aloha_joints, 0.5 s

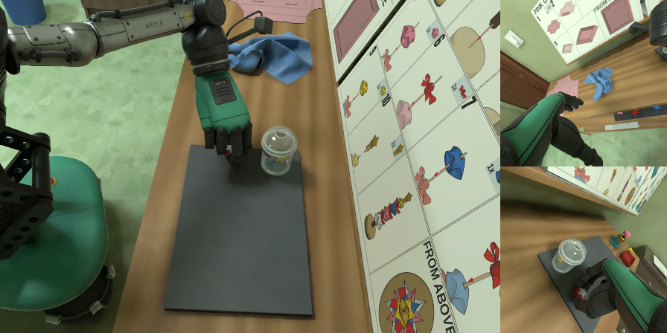R joints 67 48 -80 83 41 -96 123, 526 -363 35, 0 0 -100, 8 -100 0, 17, tips 15 29 125, 24 60 126, 6 62 126, -10 40 66, -21 39 59. L joints 36 3 -43 121 -2 -114 42, 431 -8 208, 0 0 -100, -100 0 0, 96, tips 15 12 123, 21 -106 124, 4 -106 125, -13 -107 122, -28 -104 102. Torso joints 277. Camera 369 -799 538, 26 59 -76, 94 -33 6
[0.632, 0.048, -0.742, 2.103, -0.038, -1.994, 0.727, 1.00, 0.015, 0.012, 0.123, 0.021, -0.106, 0.124, 0.004, -0.106, 0.125, -0.013, -0.107, 0.122, -0.028, -0.104, 0.102, 1.163, 0.844, -1.405, 1.451, 0.716, -1.676, 2.148, 0.18, 0.015, 0.029, 0.125, 0.024, 0.060, 0.126, 0.006, 0.062, 0.126, -0.010, 0.040, 0.066, -0.021, 0.039, 0.059, 0.277]

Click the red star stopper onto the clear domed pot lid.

[0.632, 0.048, -0.742, 2.104, -0.039, -1.994, 0.727, 1.00, 0.015, 0.012, 0.123, 0.021, -0.106, 0.124, 0.004, -0.106, 0.125, -0.013, -0.107, 0.122, -0.028, -0.104, 0.102, 1.175, 0.855, -1.394, 1.473, 0.722, -1.698, 2.140, 0.00, 0.016, 0.043, 0.121, 0.023, 0.053, 0.124, 0.006, 0.058, 0.123, -0.010, 0.040, 0.061, -0.020, 0.040, 0.054, 0.277]
